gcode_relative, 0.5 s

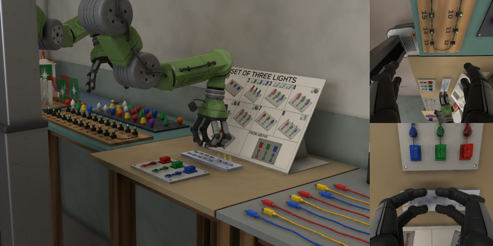R 439 -191 58, -14 2 -99, 9 100 1, 13, tips 18 -15 131, 18 15 131, -18 15 130, -18 -15 130. L 402 260 201, -6 -37 -93, 99 -14 -1, 126, tips 18 74 147, 18 -74 147, -18 -74 147, -18 74 147. Base. Camera -715 -1334 489, 66 72 -21, 73 -68 0

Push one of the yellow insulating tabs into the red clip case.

T1 G91 G1 X10.1 Y-12.3 Z-10.4 A0.1 B1.4 C0.0 S14.1
T2 G91 G1 X-0.3 Y-0.3 Z0.2
